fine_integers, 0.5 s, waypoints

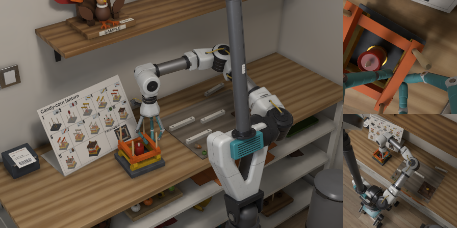R 466 148 94, -1 0 -100, -4 -100 0, 18, tips 0 -21 198, 7 11 196, -6 11 196. Base. Camera -1100 1053 1482, 69 -45 -57, -54 -84 0
46565,14788,9413,-31390,697,204,1794,0,-2058,19772,692,1080,19592,-650,1090,19606,0,0,0

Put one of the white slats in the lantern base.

46582,14771,9418,-31388,696,204,3273,0,-2313,19952,2014,1161,19945,-1928,1169,19959,6,-7,1
